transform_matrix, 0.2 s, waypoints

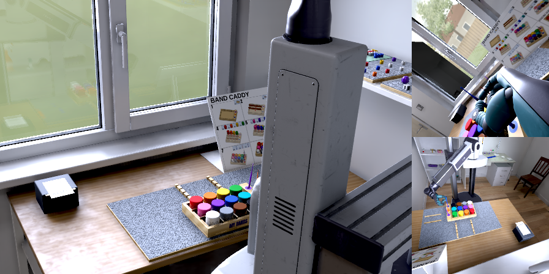R 486 -452 146, 54 84 7, 84 -54 3, 0, tips 18 38 104, 19 54 103, 6 34 79, -8 30 71, -17 31 64. Base. Camera -476 795 1000, 64 -65 -41, -70 -71 3
matrix: -0.060 0.840 0.539 0.486 -0.044 -0.542 0.839 -0.452 0.997 0.027 0.069 0.146; gripper: 0.000; thumb: 0.018 0.038 0.104; index: 0.019 0.054 0.103; middle: 0.006 0.034 0.079; ring: -0.008 0.030 0.071; little: -0.017 0.031 0.064
base: 0.000 0.000 0.000

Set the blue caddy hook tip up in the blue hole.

matrix: -0.060 0.840 0.538 0.486 -0.043 -0.541 0.840 -0.452 0.997 0.028 0.068 0.143; thumb: 0.018 0.041 0.103; index: 0.019 0.052 0.102; ring: -0.008 0.030 0.070; little: -0.017 0.031 0.065
